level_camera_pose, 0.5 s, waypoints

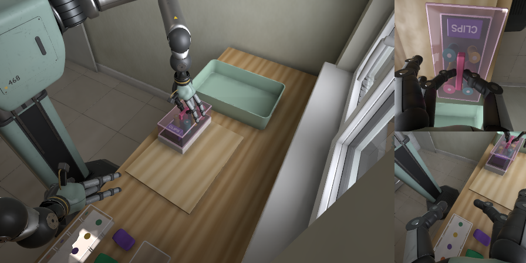R -302 670 360, -2 63 78, 100 -1 3, 52, tips 0 -35 145, 23 103 129, 0 34 146, -23 101 131. L -21 766 755, 7 100 -3, -83 7 56, 7, tips 0 13 143, 23 -78 145, 0 -12 145, -23 -77 145. Base. Camera 923, 3 77 64, 100 -4 0
R424667340498563578600499503052t500500500i500500500m500500500r500500500 L495692439507600497417507556007t500500500i500500500m500500500r500500500 B500500500

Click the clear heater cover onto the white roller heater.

R424668340498563578600499503053t500499500r500502499 L494690438507600497417507556010t500502500m500498500r500499500
